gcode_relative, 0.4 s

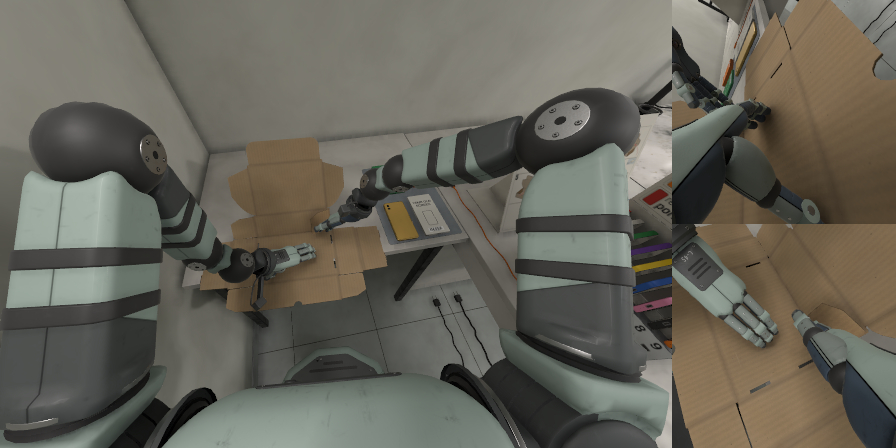R 426 -29 819, -61 14 -78, 70 56 -44, 25, tips 46 87 62, 23 120 82, 3 129 86, -14 119 85. L 408 100 747, 23 7 -97, -42 91 -4, 81, tips 13 32 88, 18 -110 89, 4 -111 91, -10 -111 88. Base. Head -5 54. Camera 125 -4 1338, 58 -5 -81, -8 -100 0

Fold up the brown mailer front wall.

T1 G91 G1 X-51.8 Y-76.6 Z-9.8 A14.7 B-8.3 C5.4 S24.4
T1 M100 (index) -0.7 1.1 -0.9
T1 M100 (middle) 0.1 0.1 -1.2
T2 G91 G1 X7.0 Y11.7 Z26.8 A-0.4 B4.1 C-6.7 S80.6
T2 M100 (index) -0.8 -1.0 -0.2
T2 M100 (middle) -1.6 -0.4 -0.1
